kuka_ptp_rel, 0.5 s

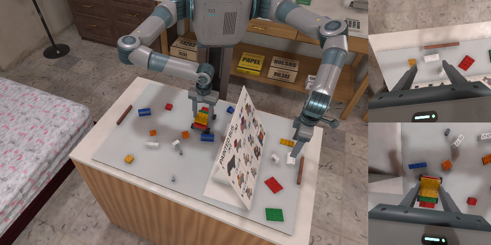R joints 91 30 -97 105 -91 83 98, 580 -111 950, 0 0 -100, -39 -92 0, 63. L joints 100 27 -120 62 -69 73 98, 764 278 959, -1 -1 -100, 93 -36 -1, 86. Torso joints 737. Base. Camera 1431 -173 1876, -66 -2 -75, -1 100 -2

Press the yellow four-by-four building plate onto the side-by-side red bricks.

R: PTP_REL {A1 0.00, A2 -0.03, A3 0.00, A4 0.03, A5 -0.01, A6 0.00, A7 0.07}
R: GRIP(52.7)
L: PTP_REL {A1 -1.80, A2 -0.63, A3 0.18, A4 -2.19, A5 0.01, A6 -0.81, A7 0.06}
